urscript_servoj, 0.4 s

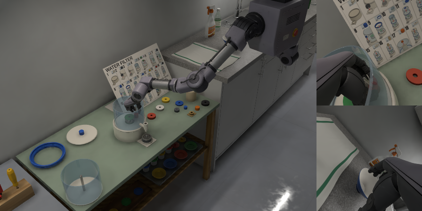R joints -5 15 133 0 -80 0, 443 -351 316, 19 -25 -95, 98 7 18, 96, tips 15 -12 123, 26 105 124, 5 106 125, -16 106 122, -40 102 103. L joints 8 48 63 67 -49 -18, 451 623 126, -3 -17 -99, -99 -13 6, 28, tips 16 -25 124, 22 -68 125, 5 -69 125, -12 -43 58, -28 -39 52. Torso joints 561. Base. Camera -836 1522 1245, 63 -53 -57, -65 -76 -3
servoj([-0.0906, 0.2639, 2.3228, -0.0013, -1.3935, 0.0046]) # right
rq_move(0) # right
set_thumb([0.015, -0.012, 0.123]) # right
set_index([0.026, 0.105, 0.124]) # right
set_middle([0.005, 0.106, 0.125]) # right
set_ring([-0.016, 0.106, 0.122]) # right
set_little([-0.040, 0.102, 0.103]) # right
servoj([0.1394, 0.8327, 1.0935, 1.1720, -0.8536, -0.3110]) # left
rq_move(180) # left
set_thumb([0.016, -0.025, 0.124]) # left
set_index([0.022, -0.068, 0.125]) # left
set_middle([0.005, -0.069, 0.125]) # left
set_ring([-0.012, -0.043, 0.058]) # left
set_little([-0.028, -0.039, 0.052]) # left
set_torso([0.561])
set_base([0.000, 0.000, 0.0000])

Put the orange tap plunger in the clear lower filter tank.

servoj([-0.0909, 0.2657, 2.3229, -0.0007, -1.3932, 0.0056]) # right
servoj([-0.0175, 1.0386, 1.3785, 1.2467, -0.8751, -0.0580]) # left
rq_move(171) # left
set_thumb([0.016, -0.023, 0.124]) # left
set_index([0.022, -0.070, 0.125]) # left
set_middle([0.005, -0.070, 0.125]) # left
set_ring([-0.012, -0.040, 0.065]) # left
set_little([-0.027, -0.038, 0.059]) # left
